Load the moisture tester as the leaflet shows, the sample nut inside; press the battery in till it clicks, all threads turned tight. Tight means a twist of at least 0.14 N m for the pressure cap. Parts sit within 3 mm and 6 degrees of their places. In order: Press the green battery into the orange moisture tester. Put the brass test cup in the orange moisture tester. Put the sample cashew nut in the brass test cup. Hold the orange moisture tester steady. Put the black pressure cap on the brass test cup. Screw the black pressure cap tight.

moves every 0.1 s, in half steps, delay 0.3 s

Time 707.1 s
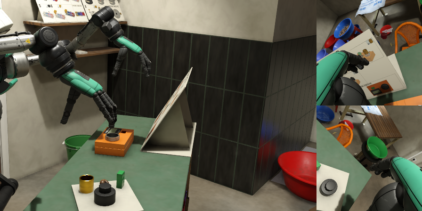C516 R461580486500600500600500508096t515488623i521606624m504606625r487607622l472604602e374542427 L479571600500600500400500492096t515512623i521394624m504394625r487393622l472396602e406566653

hold
B501505500
B504518500
B507533500
B509543501
B510546501
B509541501
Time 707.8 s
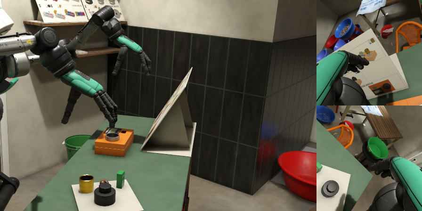C516 R462580489500600501600499508096t515488623i521606624m504606625r487607622l472604602e374542431 L480571603500600501400500492096t515512623i521394624m504394625r487393622l472396602e407566657

B506529500
B503513500
hold
hold
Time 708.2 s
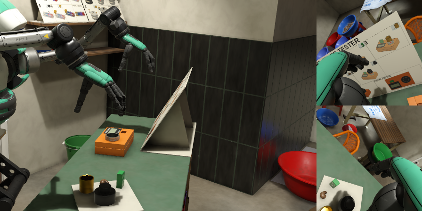C516 R465580512500600499600500508096t515488623i521606624m504606625r487607622l472604602e377542450 L483572626500600499400499492096t515512623i521394624m504394625r487393622l472396602e409566676

R499500497
hold
hold
hold
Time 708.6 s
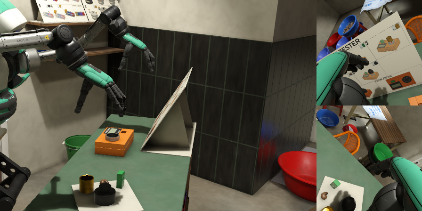C516 R465580511500600500600500508096t515488623i521606624m504606625r487607622l472604602e377542453 L483571624500600500400500492096t515512623i521394624m504394625r487393622l472396602e409566679

hold
hold
Rr500499500
Ri501500500m501500500r500480501l501492504
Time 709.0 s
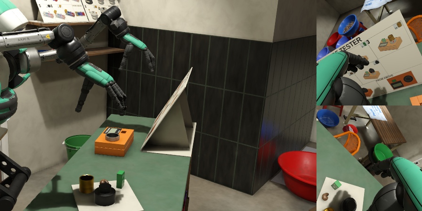C516 R465580512500600500600500508096t515488623i521606624m504606625r487607622l472604602e377542453 L483571626500600500400500492096t515512623i521394624m504394625r487393622l472396602e409566679

Ri502500500m502500500r501448487l503463506
Ri502500500r502437457l507439486
Rr502458447l506447460
Rr502486461l505473456
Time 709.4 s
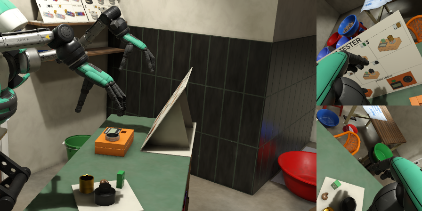C516 R465580512500600500600500508096t515488623i522605624m504606625r487594623l472599605e377542453 L483571626500600500400500492096t515512623i521394624m504394625r487393622l472396602e409566679

Rr501499487l501496474
Rr500500498l500500491
Rr500500498
R499500497r500501497l500500498
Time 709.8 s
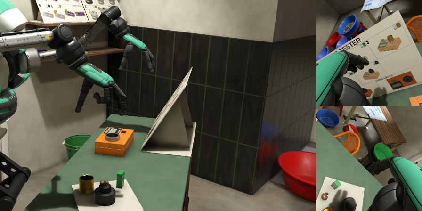C516 R465580512500600500600500508096t515488623i523606624m506606625r490540570l479538567e377542453 L483571626500600500400500492096t515512623i521394624m504394625r487393622l472396602e409566679

R500500490500504500500r500500498l500500498
R501500481503508499500r500500498
R499500473504510501500r500500499l500500498e487516491
R499502466504512501500e483518489
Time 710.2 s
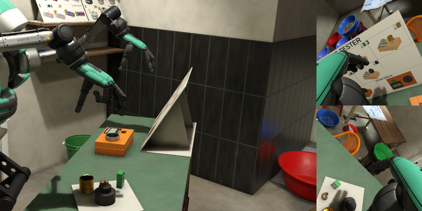C516 R465580511500600500600500508096t515488623i523606624m506606625r490540567l479539562e377542453 L483571626500600500400500492096t515512623i521394624m504394625r487393622l472396602e409566679

R498504460506516499500e485526487
R498508457507518500500e484534484
R498512457509518501500e489542485
R500516461509518501500e492542487
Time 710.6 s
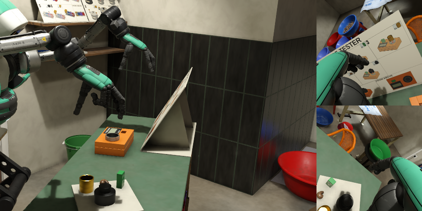C516 R465580505501600504600499499096t515488623i523606624m506606625r490540566l478539560e375546451 L483571626500600500400500492096t515512623i521394624m504394625r487393622l472396602e409566679

R500520468509518504500e496544488
R501524477509516504500e505550489
R503526485509514504500e511552491
R505526496509512504500e519552494
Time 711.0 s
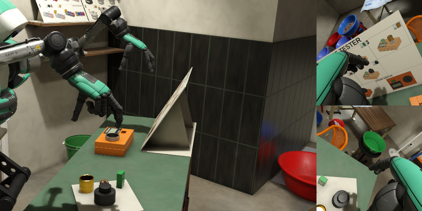C516 R465584497501599511599501485096t515488623i523606624m506606625r490540566l478539560e372555447 L483571626500600500400500492096t515512623i521394624m504394625r487393622l472396602e409566679

R509528508507508505500e531550497
R513526521504504505500e539548503
R514522529502504504500e545540504
R514516536499502504500e549528509
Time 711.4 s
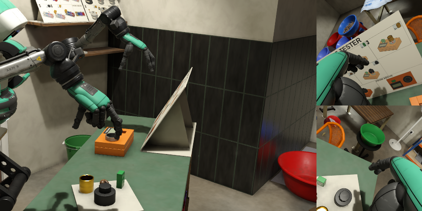C516 R466589495499598519597505476096t515488623i523606624m506606625r490540566l478539560e374566445 L483571626500600500400500492096t515512623i521394624m504394625r487393622l472396602e409566679

R513510541496500502500e553518512
R514504543493498500500e552508516
R514502543492498502500e552508516
R513496541490498500500e548492518
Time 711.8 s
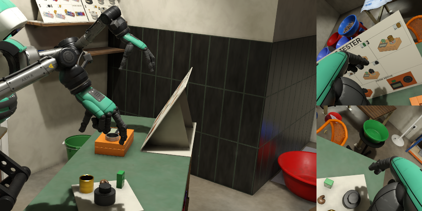C516 R469594502496598520596509474096t515488623i523606624m506606625r490540566l478539560e384574447 L483571626500600500400500492096t515512623i521394624m504394625r487393622l472396602e409565679

R510498536487498498500e542492517
R509490530488500497500e536484518
R506494526488500497500e532484517
R507492522489500495500e526482515
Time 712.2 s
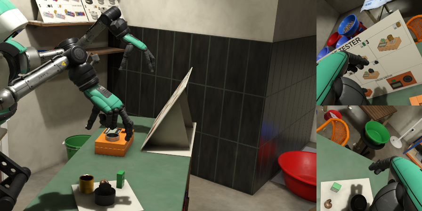C516 R472594511496599512596507475096t515488623i523606624m506606625r490540566l478539560e395575450 L483572626500600500400500492096t515512623i521394624m504394625r487393622l472396602e410566679

R505492518491500496500e519486511
R502494511492500497500e517490511
R502496508e510492507
R501498503498500499500
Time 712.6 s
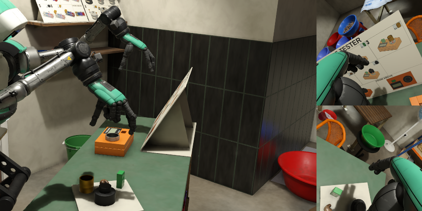C516 R474592516499600503597502474096t515488623i523606624m506606625r490540566l478539560e402572454 L483571626500600500400500492096t515512623i521394624m504394625r487393622l472396602e409566679

R500498500
hold
hold
hold
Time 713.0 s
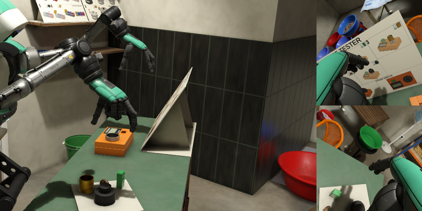C516 R474592517500600500597500474096t515488623i523606624m506606625r490540566l478539560e404570455 L483571626500600500400500492096t515512623i521394624m504394625r487393622l472396602e409566679

hold
R503516502t500505501i500492501m500495500 L495516511488502499500
R508536506t500510501i500486501m500489500 L490534525477506501500
R512560511t500511501i501486501m500488500 L488548535470506501500
R517578514498498499500t500513500i501489500m500488500 L487552537466508501500
R518588512t500512500i500489500m500488500 L485552536463508501500
R518586510t500513500i500489500m500488500 L485552536463508501500
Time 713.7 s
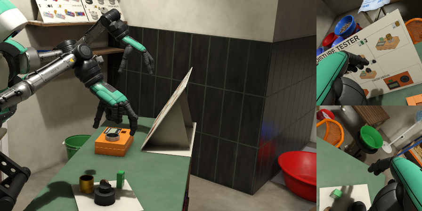C516 R475595517500600500597500474091t515493624i523597626m506601625r490540566l478539560e405571455 L482575628499600492400499494096t515512623i521394624m504394625r487393622l472396602e406570683

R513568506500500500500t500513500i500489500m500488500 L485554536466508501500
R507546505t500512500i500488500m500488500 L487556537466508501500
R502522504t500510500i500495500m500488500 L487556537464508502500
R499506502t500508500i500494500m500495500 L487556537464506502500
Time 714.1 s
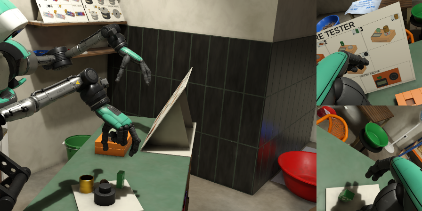C516 R479614520500600499597500475061t515508624i524582626m506585625r490540566l478539560e406577456 L479586634497594466400497501096t515512623i521394624m504394625r487393622l472396602e391578693

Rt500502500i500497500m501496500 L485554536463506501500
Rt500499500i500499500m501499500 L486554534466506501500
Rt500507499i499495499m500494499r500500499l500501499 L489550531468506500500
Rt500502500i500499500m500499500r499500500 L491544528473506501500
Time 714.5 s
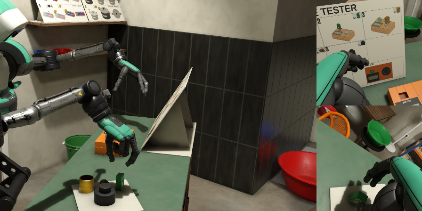C516 R480620521500600499597500475036t515521624i524572626m506572625r490540566l478539560e406579457 L476598641494582443400498508096t515512623i521394624m504394625r487393622l472396602e378582698

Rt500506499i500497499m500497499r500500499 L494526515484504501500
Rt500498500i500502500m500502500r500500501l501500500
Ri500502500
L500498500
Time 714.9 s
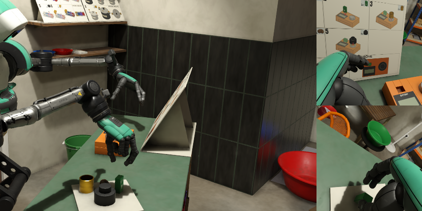C516 R480620521500600499597500475027t515526624i523568625m506568625r490540566l478539559e406579457 L473609647490566425401500513096t515512623i521394624m504394625r487393622l472396602e371584700

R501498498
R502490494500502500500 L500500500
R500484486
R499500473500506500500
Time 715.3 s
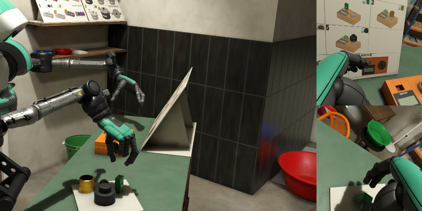C516 R480620520500600499597500475030t515524624i523570625m506570625r490540566l479539559e406579457 L473609648489564424401500514096t515512623i521394624m504394625r487393622l472396602e371585699

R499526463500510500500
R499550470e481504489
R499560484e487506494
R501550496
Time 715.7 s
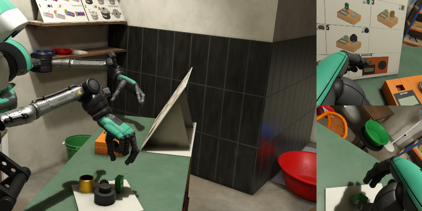C516 R480619517500600499596500473031t515524624i523570625m506570625r490540566l479539559e405578455 L473610648489564424401500514096t515512623i521394624m504394625r487393622l472396602e371585699

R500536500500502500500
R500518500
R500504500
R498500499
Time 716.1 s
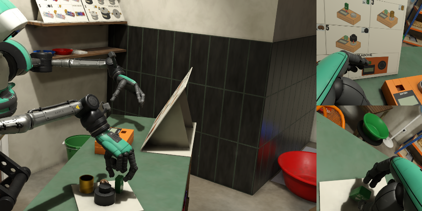C516 R480630513500600499595500470031t515524624i523570625m506570625r490540566l479539559e402580454 L473609648489564424401500514096t515512623i521394624m504394625r487393622l472396602e371584699

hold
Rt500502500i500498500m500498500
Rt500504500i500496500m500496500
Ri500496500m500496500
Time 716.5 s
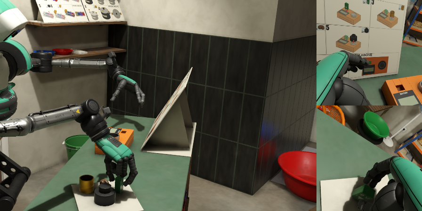C516 R480632513500600499595500469031t515524624i523570625m506570625r490540566l479539559e402581454 L473610648489564424401500514096t515512623i521394624m504394625r487393622l472396602e371584699

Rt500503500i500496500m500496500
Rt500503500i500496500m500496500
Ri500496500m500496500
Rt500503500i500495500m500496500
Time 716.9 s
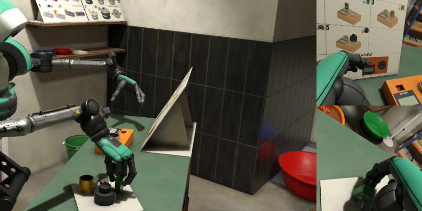C516 R480632513500600499595500469024t515527624i524566625m506567625r490540566l479539559e402581454 L473610648489564424401500514096t515512623i521394624m504394625r487393622l472396602e371584699

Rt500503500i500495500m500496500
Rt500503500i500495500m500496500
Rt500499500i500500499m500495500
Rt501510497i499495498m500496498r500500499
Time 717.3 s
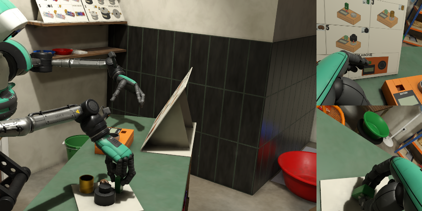C516 R480632513500600499595500469017t515530624i524562625m506562625r490540566l479539559e402581454 L473610648489564424401500514096t515512623i521394624m504394625r487393622l472396602e371584699

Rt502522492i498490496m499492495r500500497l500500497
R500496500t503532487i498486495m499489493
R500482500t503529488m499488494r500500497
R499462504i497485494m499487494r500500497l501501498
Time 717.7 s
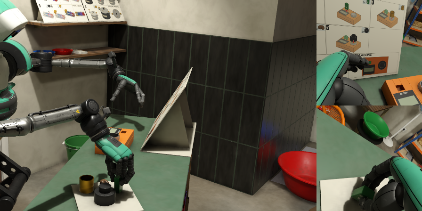C516 R480632513500600499595500469014t515530624i524559625m506558625r490540566l479539559e402581454 L473610648489564424401500514096t515512623i521394624m504394625r487393622l472396602e371584699

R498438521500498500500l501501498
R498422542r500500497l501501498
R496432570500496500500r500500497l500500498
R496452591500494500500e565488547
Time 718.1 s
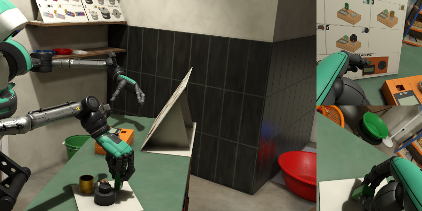C516 R480629513500600499595500469011t515533624i524559625m506559625r490540562l479540556e402580454 L473610648489564424401500514096t515512623i521394624m504394625r487393622l472396602e371584699

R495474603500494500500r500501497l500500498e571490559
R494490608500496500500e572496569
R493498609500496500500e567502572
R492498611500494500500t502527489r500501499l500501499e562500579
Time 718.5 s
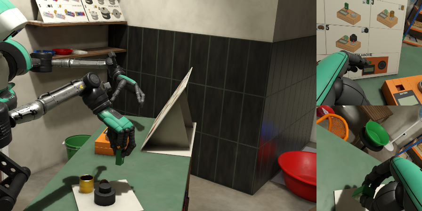C516 R479615527500600500596500472011t515533624i523559625m505559625r490540559l479540553e412577461 L473610648489564424401500514096t515512623i521394624m504394625r487393622l472396602e371585699

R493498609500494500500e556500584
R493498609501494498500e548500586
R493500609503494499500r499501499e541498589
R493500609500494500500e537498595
